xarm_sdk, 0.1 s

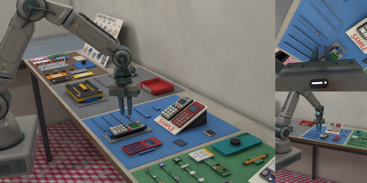R 539 -12 54, 0 0 -100, 90 -44 0, 19. Base. Camera 404 -1283 631, 13 92 -36, 98 -17 -7
arm.set_servo_cartesian([539.2, -11.6, 54.2, -179.8, 0.1, 63.6])
arm.set_gripper_position(147)
base.move(0.0, 0.0, 0.0)

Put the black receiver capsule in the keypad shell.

arm.set_servo_cartesian([543.9, 3.9, 52.1, -179.8, 0.1, 54.1])
arm.set_gripper_position(160)
